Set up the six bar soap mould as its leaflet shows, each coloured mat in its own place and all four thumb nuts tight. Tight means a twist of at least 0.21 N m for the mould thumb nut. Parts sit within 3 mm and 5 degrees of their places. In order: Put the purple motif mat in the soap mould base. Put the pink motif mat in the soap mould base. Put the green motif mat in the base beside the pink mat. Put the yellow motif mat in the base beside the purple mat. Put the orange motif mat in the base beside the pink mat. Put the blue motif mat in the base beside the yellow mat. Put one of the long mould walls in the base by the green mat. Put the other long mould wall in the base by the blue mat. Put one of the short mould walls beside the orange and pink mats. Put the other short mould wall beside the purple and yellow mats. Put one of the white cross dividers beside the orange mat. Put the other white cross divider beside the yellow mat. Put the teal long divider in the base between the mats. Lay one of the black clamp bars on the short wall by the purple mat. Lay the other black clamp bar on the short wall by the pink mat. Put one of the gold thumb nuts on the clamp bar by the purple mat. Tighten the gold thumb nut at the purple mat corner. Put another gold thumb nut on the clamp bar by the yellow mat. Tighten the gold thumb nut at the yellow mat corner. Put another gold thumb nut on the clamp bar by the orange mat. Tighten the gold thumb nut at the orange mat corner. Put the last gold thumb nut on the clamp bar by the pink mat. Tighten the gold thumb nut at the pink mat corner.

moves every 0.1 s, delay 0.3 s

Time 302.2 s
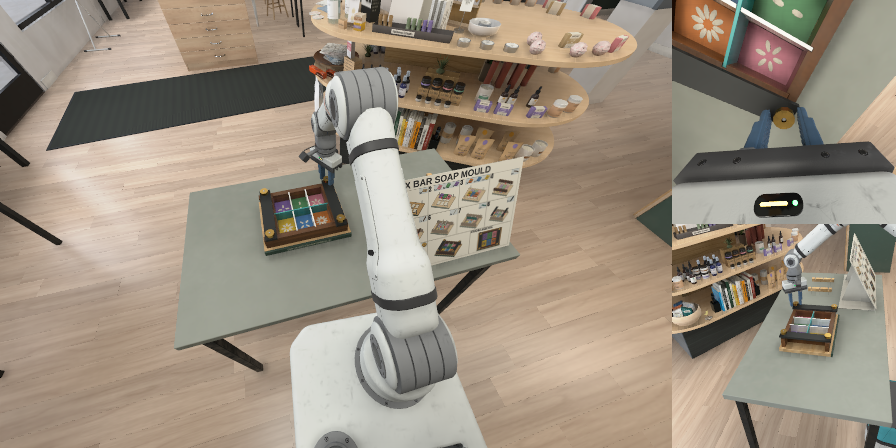C553 R494666428500600499421501561034e514553355

R500499500500563500500
R501499500500563500500
R501500500500563500493
R501500499500563500504
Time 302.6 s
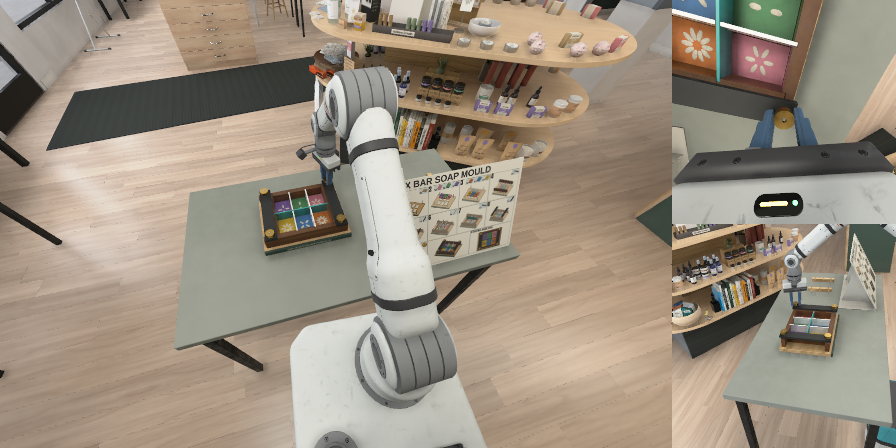C553 R494666427500600500454501589026e514552354

R501500499500563500500
R501500499500562500500
R501500499500562500500
R500500499500563500500
